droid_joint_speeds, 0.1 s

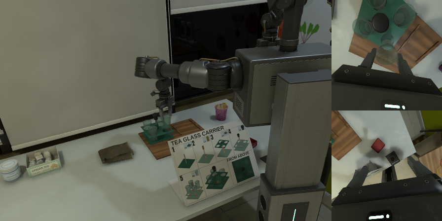R joints 151 7 -123 122 -38 40 -154, 381 -71 490, 0 0 -100, 0 -100 0, 110. L joints 89 54 -111 86 -68 1 -19, 515 463 165, 0 -1 -100, 63 -77 0, 57. Torso joints 819. Base. Camera -916 509 913, 90 -3 -44, -7 -100 -7

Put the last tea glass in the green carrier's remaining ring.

[-0.01, 0.00, 0.00, -0.01, 0.00, 0.00, 0.00, 0.00, -0.04, -0.02, -0.01, -0.10, 0.04, 0.02, -0.07, 0.54, 0.001, 0.000, 0.000, 0.00]
